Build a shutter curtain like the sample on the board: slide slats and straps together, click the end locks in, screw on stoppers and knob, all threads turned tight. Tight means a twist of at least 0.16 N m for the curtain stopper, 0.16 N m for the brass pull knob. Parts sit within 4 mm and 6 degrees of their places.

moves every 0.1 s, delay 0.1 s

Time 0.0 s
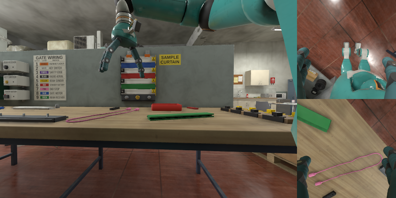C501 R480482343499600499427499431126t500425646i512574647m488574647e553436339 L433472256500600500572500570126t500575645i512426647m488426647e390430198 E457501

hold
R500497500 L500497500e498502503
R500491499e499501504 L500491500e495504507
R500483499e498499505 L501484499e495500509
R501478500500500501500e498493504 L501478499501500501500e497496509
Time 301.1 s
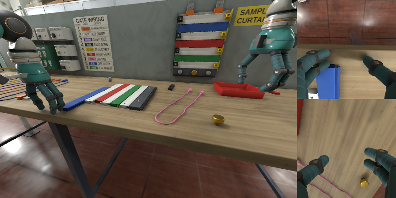C524 R585527333500600500515500401063t500459646i512540646m488539647e617480267 L412548334500600500404501528060t500539645i512462646m488462646e387493266 E500524

L508500527
L506500522
L505500516
L504500511
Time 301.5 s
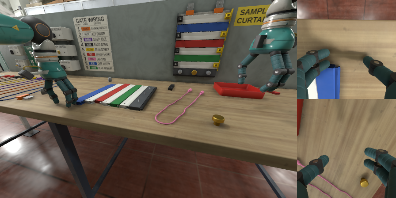C524 R585527333500600500515500401063t500459646i512540646m488539647e616480267 L415548345500600500404500528060t500539645i512462646m488462646e396491274 E500524

L501500506
L500500502
hold
hold
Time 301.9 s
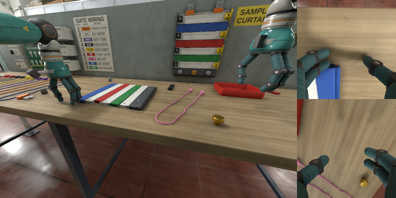C524 R585527333500600500515500401063t500459646i512540646m488539647e617480267 L415548347500600500404500528060t500539645i512462646m488462646e398491275 E500524

R497497493 L499491497
R493493484 L499481492t500497500i500503500m500503500
R489488475 L502476484500498500500t500493500i500505500m500505500
R485486469 L506476476500495500500t500498500i500503500m500503500
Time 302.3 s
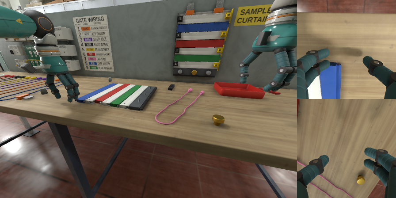C524 R582523325500600500515500401063t500459646i512540646m488539647e619478264 L416540342500600500403500525053t500535645i512465646m488465646e394489273 E500524

R483485465 L510475468499493500500t500491499i500507499m500507499
R482484463 L513474463499491500500t500502500i500500501m500500501
R484485465 L515474461499490500500i500499500m500499500
R486487470e508483489 L516474460499490499500t500504501e481483484
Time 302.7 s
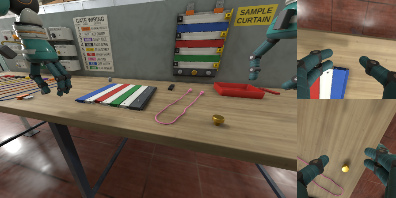C524 R575517311500600500515500401063t500459646i512540646m488539647e624475259 L421530328500600501401499514051t500534645i512466647m488466647e385486265 E500524

R489490478e506483492 L516475460499490499500m500499500e481473485
R493493486 L515475461499490500500e485476487
R496498493 L515477463499491500500e489481489
L513477467499492499500e491478490
